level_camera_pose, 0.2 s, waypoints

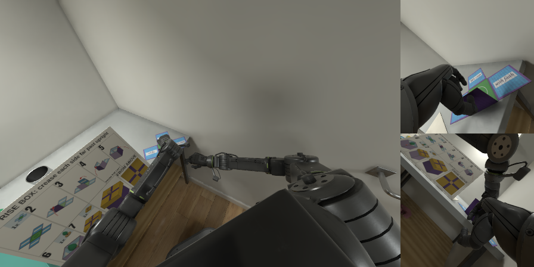R -60 655 346, -60 79 14, -77 -61 17, 11, tips 15 23 90, 14 56 91, 5 36 62, -8 34 55, -18 33 50. L -175 590 434, -13 96 25, 49 28 -83, 15, tips 14 -20 90, 14 -59 91, 5 -37 62, -8 -33 56, -18 -33 50. Base. Head -26 49. Camera 667, 0 75 66, 100 0 0
R485664337440579514423439517011t500500500i500500500m500500500r500500500l500500500 L456648358487596525549528417015t500500500i500500500m500500500r500500500l500500500 B500500500 E500500

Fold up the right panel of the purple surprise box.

R485664336440579513423439517012i499500500 L456649358487596525549528417015t500501500 E505498
